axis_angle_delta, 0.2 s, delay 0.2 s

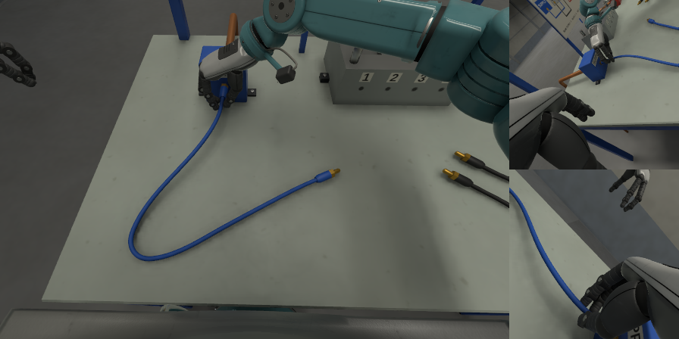R 555 82 55, 5 12 -99, 0 99 12, 6, tips 16 35 125, 25 56 126, 7 56 125. L 450 420 165, 0 0 -100, -65 76 0, 96, tips 15 12 123, 21 -104 125, 4 -107 125. Base. Head 1 59. Camera 167 1 420, 52 1 -86, 2 -100 0

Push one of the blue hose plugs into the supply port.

right position: 0.1 0.1 0.1; rotation: 0.52 -0.82 0.24 0.2; gripper: 1.8; thumb: 0.0 -0.4 0.0; index: -0.1 0.8 0.0; middle: -0.1 0.7 0.1
left position: 0.0 0.0 0.0; thumb: 0.0 0.0 0.0; index: 0.0 -0.2 -0.1; middle: 0.0 0.0 0.0
base: 0.0 0.0 0.0
head: -0.1 0.0
